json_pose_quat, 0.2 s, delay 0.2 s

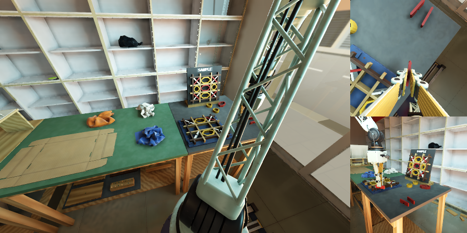R 105 -641 99, -2 -2 -100, -100 10 1, 8. Base. Camera 37 145 651, 52 -60 -61, -75 -66 0
{"arm": {"position": [0.105, -0.641, 0.099], "rotation": [0.012, 0.672, -0.740, 0.002], "gripper": 0.008}, "base": [0.000, 0.000, 0.000]}

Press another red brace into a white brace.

{"arm": {"position": [0.179, -0.573, 0.097], "rotation": [0.000, 0.746, -0.666, 0.000], "gripper": 0.000}}
